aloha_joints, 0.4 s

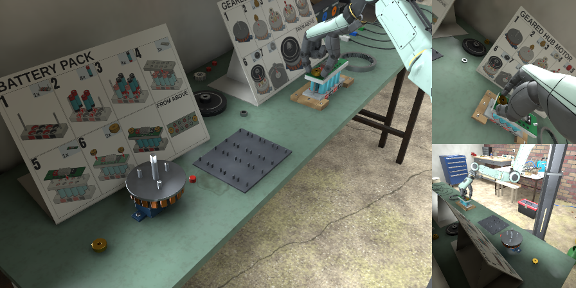R joints -20 13 96 22 -80 -37, 561 276 101, 0 0 -100, 52 86 0, 14, tips 20 35 148, 21 82 150, 8 54 84, -14 51 74. Torso joints 745. Base. Camera -537 393 642, 79 12 -60, 14 -99 -1
[-0.354, 0.229, 1.684, 0.391, -1.397, -0.638, 0.12, 0.020, 0.035, 0.148, 0.021, 0.082, 0.150, 0.008, 0.054, 0.084, -0.014, 0.051, 0.074, 0.745, 0.000, 0.000, 0.000]

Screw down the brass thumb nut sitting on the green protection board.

[-0.355, 0.229, 1.684, 0.390, -1.398, -0.637, 0.03, 0.001, 0.043, 0.148, 0.039, 0.074, 0.150, 0.008, 0.054, 0.083, -0.014, 0.051, 0.074, 0.745, 0.000, 0.000, 0.000]
